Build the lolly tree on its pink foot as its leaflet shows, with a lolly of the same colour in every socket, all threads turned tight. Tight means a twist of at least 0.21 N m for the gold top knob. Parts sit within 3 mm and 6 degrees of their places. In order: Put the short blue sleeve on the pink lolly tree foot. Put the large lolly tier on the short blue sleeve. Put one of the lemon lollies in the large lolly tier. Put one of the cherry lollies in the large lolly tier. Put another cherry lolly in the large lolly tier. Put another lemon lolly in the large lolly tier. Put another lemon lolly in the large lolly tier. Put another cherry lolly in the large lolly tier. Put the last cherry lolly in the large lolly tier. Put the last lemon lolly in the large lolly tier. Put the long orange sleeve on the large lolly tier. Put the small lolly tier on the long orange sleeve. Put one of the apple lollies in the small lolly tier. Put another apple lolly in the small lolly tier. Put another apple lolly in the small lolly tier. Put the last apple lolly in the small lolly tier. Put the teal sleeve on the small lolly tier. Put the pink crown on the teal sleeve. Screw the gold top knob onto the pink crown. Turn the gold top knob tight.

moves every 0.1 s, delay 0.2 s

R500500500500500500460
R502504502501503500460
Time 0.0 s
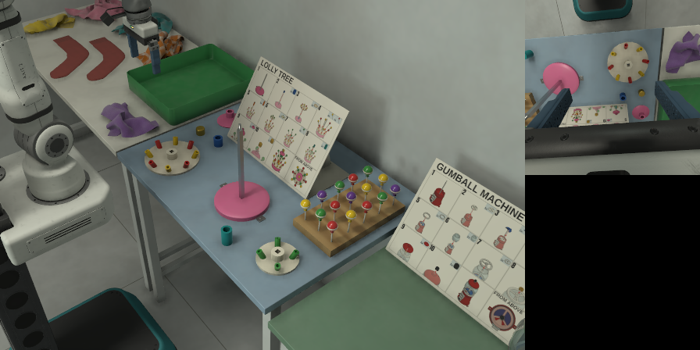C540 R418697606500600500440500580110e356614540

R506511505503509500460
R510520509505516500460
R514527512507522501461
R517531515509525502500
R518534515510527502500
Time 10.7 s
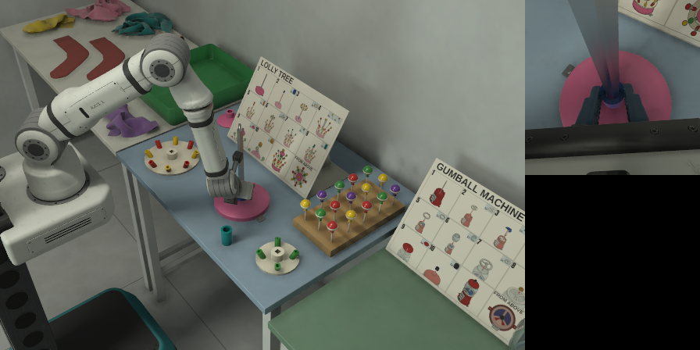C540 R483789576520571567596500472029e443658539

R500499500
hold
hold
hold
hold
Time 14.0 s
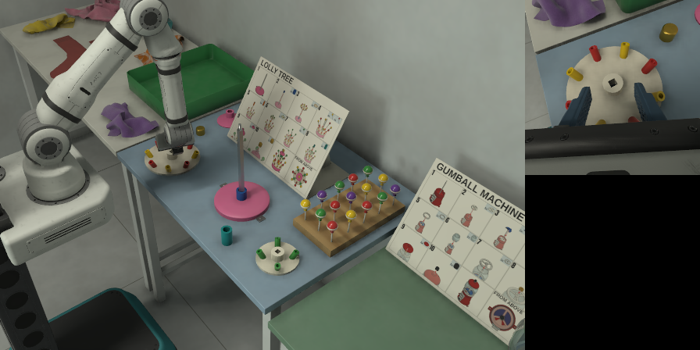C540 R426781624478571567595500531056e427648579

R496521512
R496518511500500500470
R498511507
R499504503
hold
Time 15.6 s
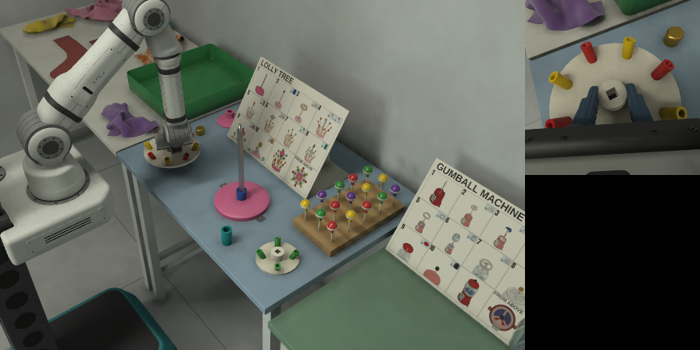C540 R425781628479571567595500530035e427650584

R515454459
R515454459501502500500
R515454458
R514454458500502501500
R515454459
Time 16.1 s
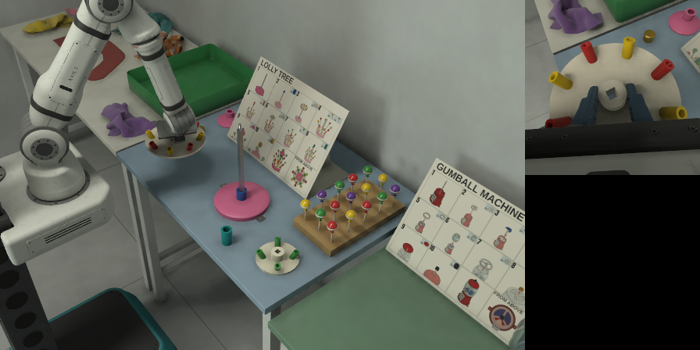C540 R433756606481571568596499527035e412629560

R515454459500502500500
R516454458
R515454459500501500500
R515457461500502500500
R513461465
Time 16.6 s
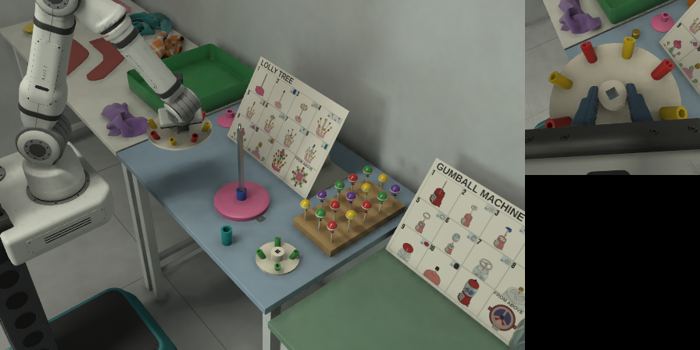C540 R441731583483571568597500524035e392619545

R510470473
R507480483
R504490492
R502496497501501500500
hold
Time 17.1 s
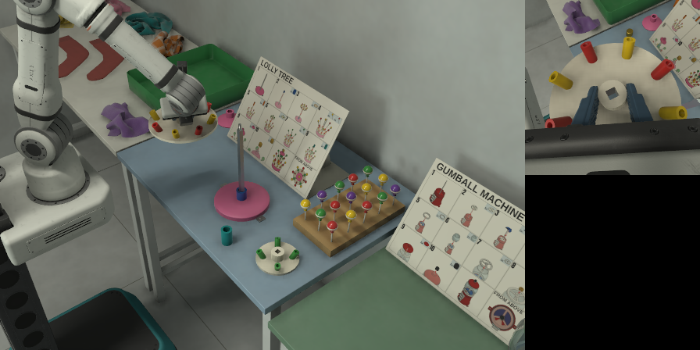C540 R446715569484571569597500522035e382616541

hold
R512499503
R526500506
R537501508
R543500509500499500500
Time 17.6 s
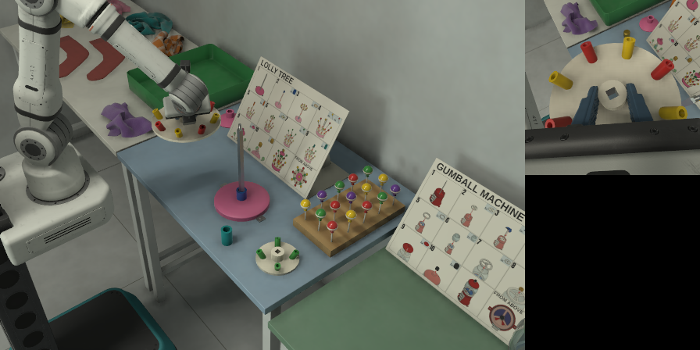C540 R449714569485571569598500521035e383617541

R544499509
R544500510
R543501509
R539504508
R527510505
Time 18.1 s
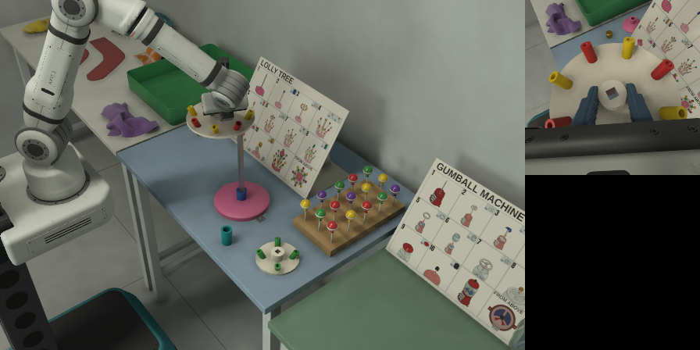C540 R472715574484571569597500523035e402623541

R514516503
R504517501
R501515500
R500509499
hold
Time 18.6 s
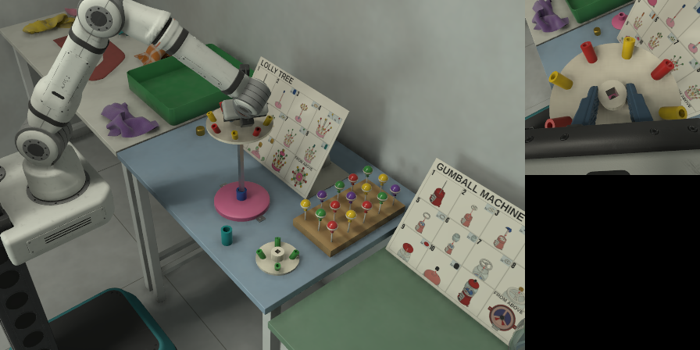C540 R483722576484571569597500522035e414629541

hold
hold
R500507500
R500516500
R499523500
R500529498
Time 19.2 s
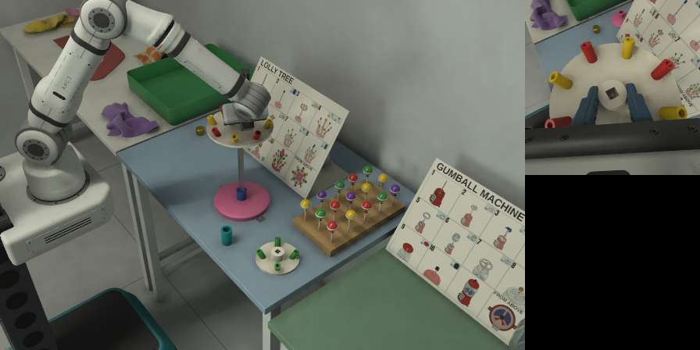C540 R483725576484571569597500522035e415630541

R500535498
R500541498
R500544498
R500544498
R500544498
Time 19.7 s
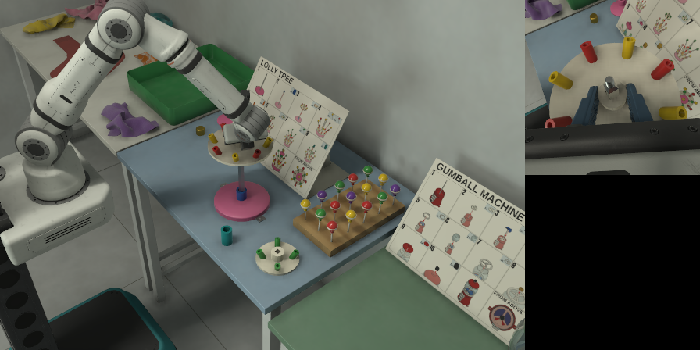C540 R483743576484571569597500522035e424637541

R500544498
R500544498
R500542498
R499534498
R499526498
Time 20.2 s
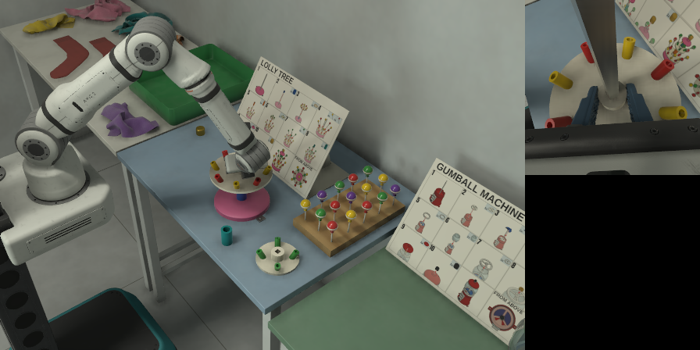C540 R483767576484570569597500522035e438650540

R499518498
R499512498
R499506498
hold
hold
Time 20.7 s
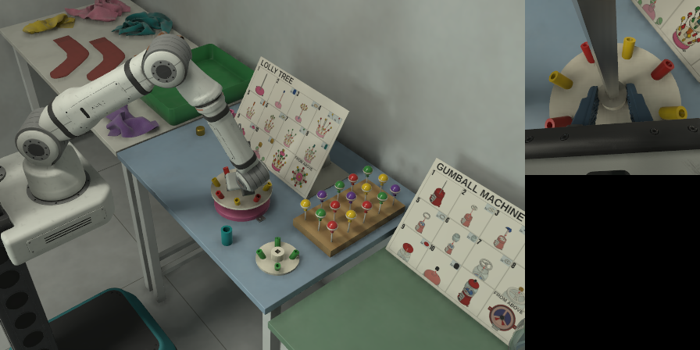C540 R483781576484571569598500522035e444659539

R499499498500500500521
R500499497
hold
hold
hold
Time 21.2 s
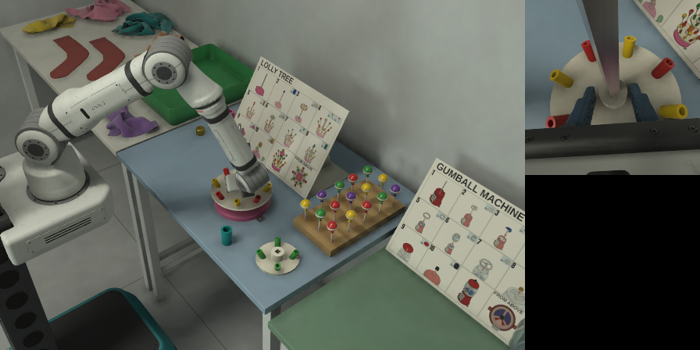C540 R483781575484570569598500522049e444660539

hold
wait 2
R502491492
R504482483499499499487
R507475477497496496500
R510471476495492492500
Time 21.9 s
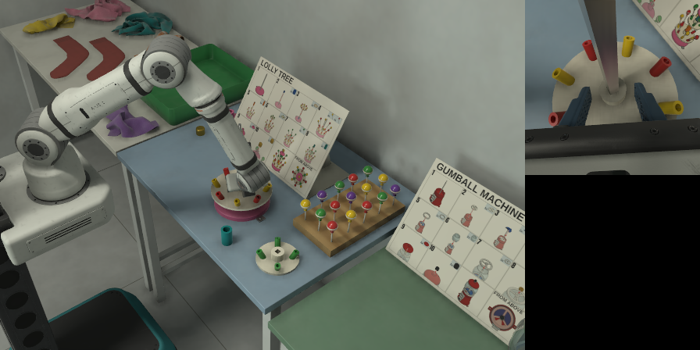C540 R483779573485571569597500522056e444659538

R512473480492487487500
R512478485490482484500
R513480488488480483500
R513479488488480484500
R512478488488479485500
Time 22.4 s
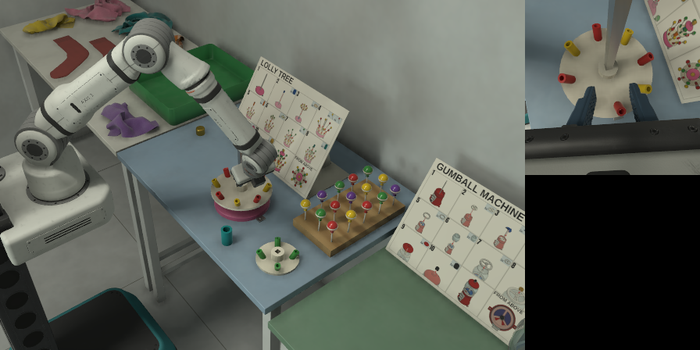C540 R489765562487582555588484545043e436648537

R513479488487478487500
R513479488487478488500
R513479487487478489500
R513478487487477490500
R513478488486477492500
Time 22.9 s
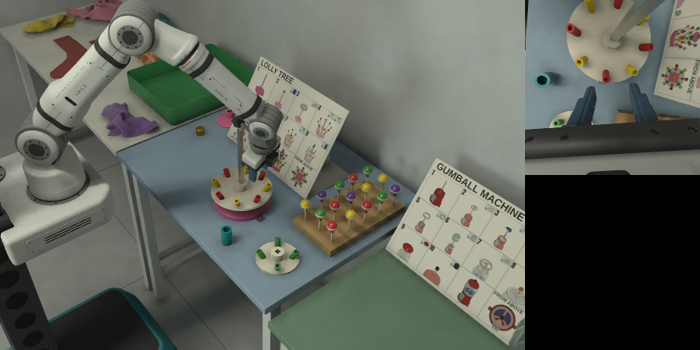C540 R496754556493595529557480580043e428640542

R512480488487478494500
R511481489488481495500
R508486492491486496500
R505491495494490498500
R502496497496495499500
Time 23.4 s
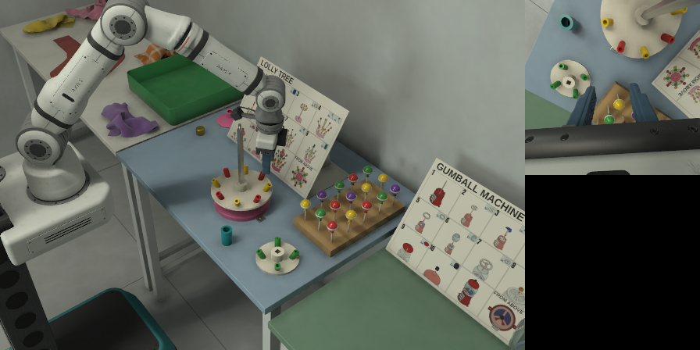C540 R502742549499600504519496598043e423636546

hold
R500499500500500500500
R500500500
hold
hold
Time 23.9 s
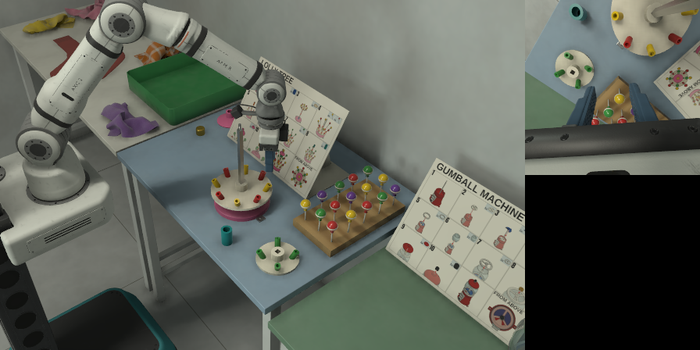C540 R503741548500600500513500599043e422635547

hold
B498500497
B494500488
B488500473
R499499498 B482500456
R499499498 B476500440
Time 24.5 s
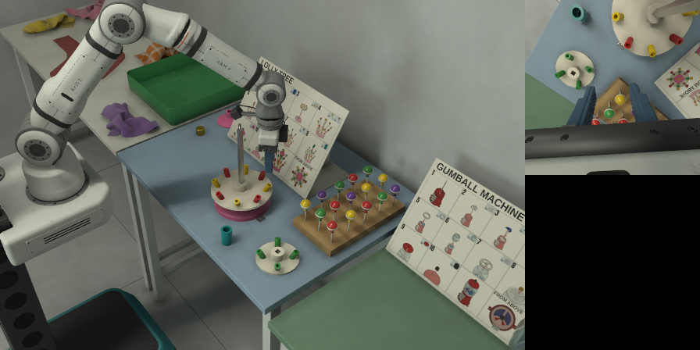C540 R503741547500600500513500599043e422635546

B471500424
R499499498 B467500410
B465500398
R499500498 B465500389
B465500382
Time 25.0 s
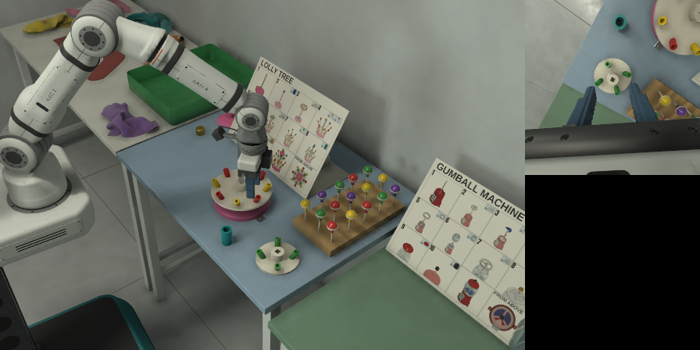C540 R490741518500600500527500596043e410635528

B466501378
R499499499500501500500 B469501382
B473499392
R502501500 B478499400
B482501415
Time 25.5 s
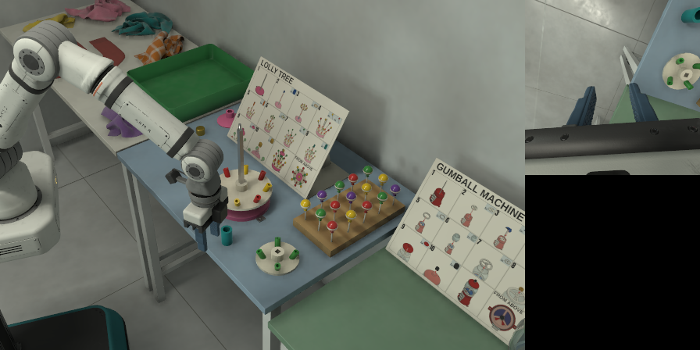C540 R461740470500600500553500585043e386635500

R500499503 B488500433
B496499454
R503502500 B501500466
R501500502500499500500 B505500467
B511499459
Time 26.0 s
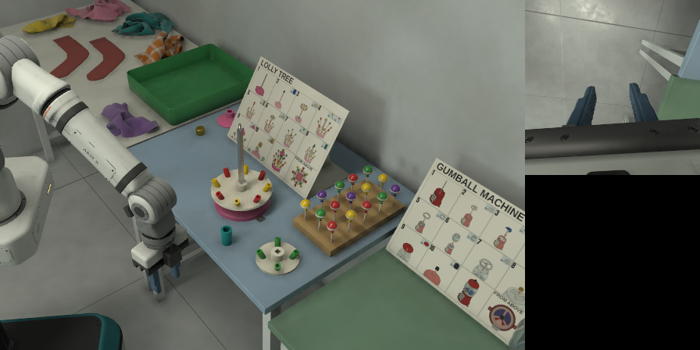C540 R446741446500600500565500576043e377635489

B516498449
B520499438
R499499501 B525497426
B529496418
B530495412
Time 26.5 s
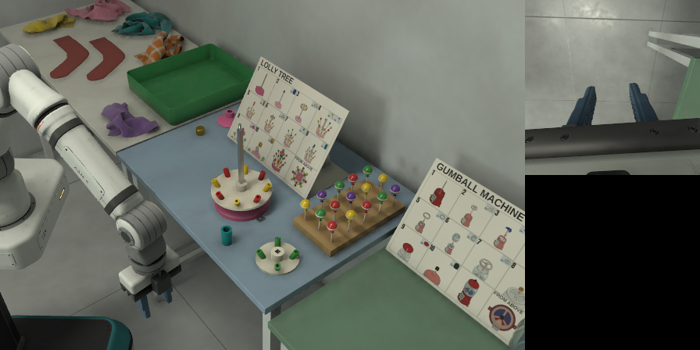C540 R441741427500600500576500565043e381635478

R500501499 B530496409
B532491414
B532487426
R503504497 B526491433
B523489443
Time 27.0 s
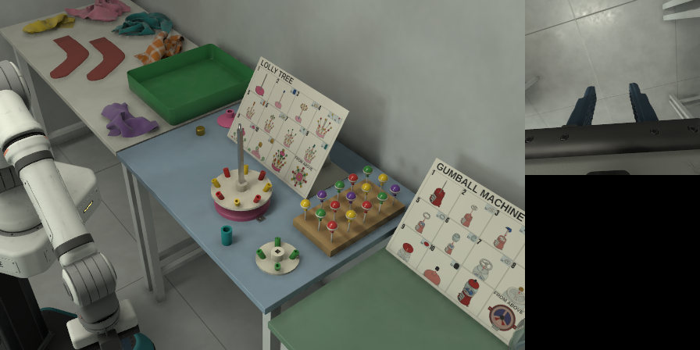C540 R425740395500600499591500542043e382635462

B519484465
R502504496 B514483472
B508483481
R500496504 B503481499
B500480508
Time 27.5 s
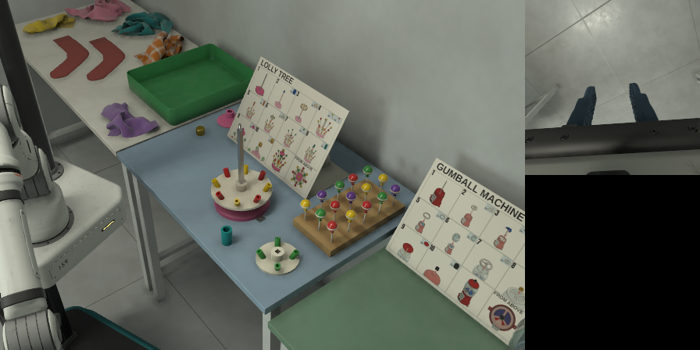C540 R409742373500600501598500521043e381636450

B500480515
B501480525
R501500500 B502480537
R501500500 B504481549
R501500501 B506482563
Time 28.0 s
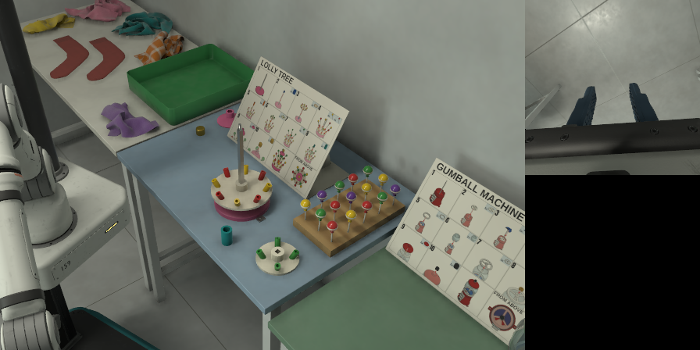C540 R411741373500600500598500521043e383635449

B507482577
R501500501 B509484591
R501500501 B511485601
B512487612
R501500500500499500500 B513488623
